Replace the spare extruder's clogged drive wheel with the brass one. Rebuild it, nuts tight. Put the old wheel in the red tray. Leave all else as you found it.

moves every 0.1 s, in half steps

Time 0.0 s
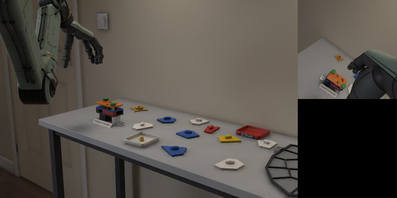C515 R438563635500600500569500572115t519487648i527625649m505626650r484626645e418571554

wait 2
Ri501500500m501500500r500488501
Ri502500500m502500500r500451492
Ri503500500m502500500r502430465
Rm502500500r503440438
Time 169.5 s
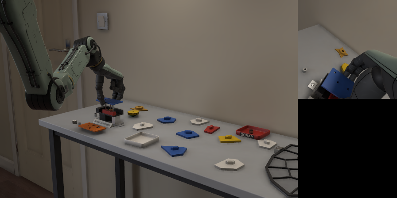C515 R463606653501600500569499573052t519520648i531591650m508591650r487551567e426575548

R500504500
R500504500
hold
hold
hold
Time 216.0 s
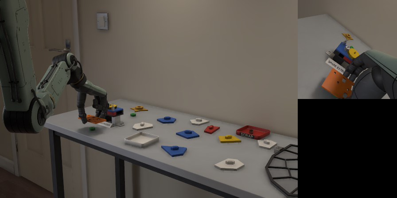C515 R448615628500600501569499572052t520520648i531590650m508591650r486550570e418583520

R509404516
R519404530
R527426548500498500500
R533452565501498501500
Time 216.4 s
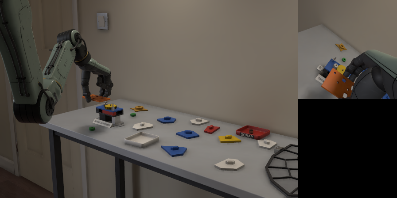C515 R452598634500600501569499572052t520520648i531590650m508591650r486551568e421580534

R543482578
R547504582503498500500
R536524565
R522536541
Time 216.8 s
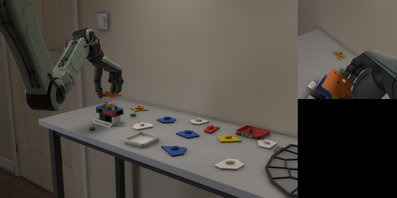C515 R462599652499600501568499573052t520520648i531590650m508591650r486551568e426575548

R510536519
R502528504
R500518497
hold
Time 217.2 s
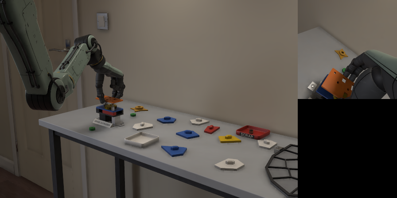C515 R463604653500600502568499573052t520520648i531590650m508591650r486551568e426575548

hold
hold
R499502501499502499500
R499506501498502496500
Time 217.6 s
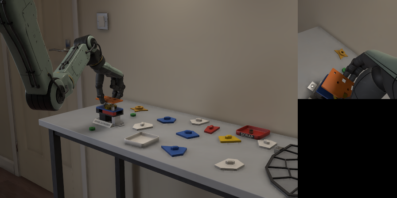C515 R463604653501600502569498573052t520520648i531590650m508591650r486551568e426575548

R500508500
R499508499499500499500
R500506500
R500506500
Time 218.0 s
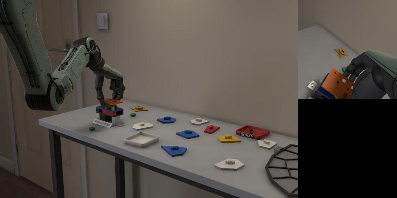C515 R463606653502600501569498573052t520520648i531590650m508591650r486551568e425575548

hold
hold
hold
R500506500
R500510500
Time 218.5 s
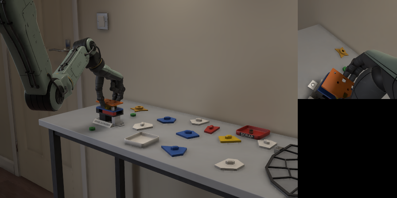C515 R463607653502600501569498573052t520520648i531590650m508591650r486551568e425575547

R500510500
R500510500
hold
hold
hold
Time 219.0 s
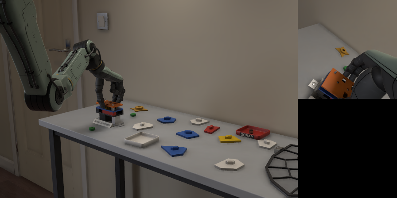C515 R463608653502600501569498573052t520520648i531590650m508591650r486551568e425575547

Rt501508499i499495499m500496499r500501499
Rt500503500i500498500m500499500r500501500
Rt500499500i500501500m500501500r500499500
Rr500499501
Rt500499500i500501500m500501500
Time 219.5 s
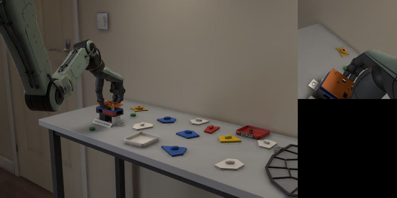C515 R463609653502600501569498573055t519518648i531592650m508592650r486551568e425575547

R500498500i500501500m500501500
R500488500t500497500i500503500m500503500
R500474500t500494500i500507500m500507500r500499503
R500460500i500507500m500507500r500499506
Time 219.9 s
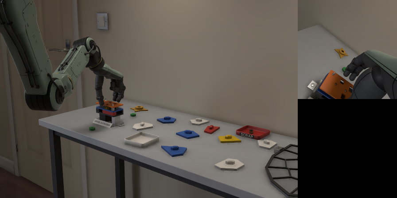C515 R463605653502600501569498573063t519514649i531597650m509597650r486550570e425575547

R503452503500498500500r500498508
R515454516500494500500t500499500r500499507
R528464528499488501500r500499505
R536478532499478501500
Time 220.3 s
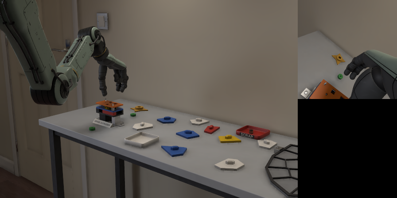C515 R466596656502600501565498576069t519512649i531599650m509600650r486548578e428572553

R540490536499470501500r500500502
R551496545500466500500
R557500554500466500500
R552510550501466501500
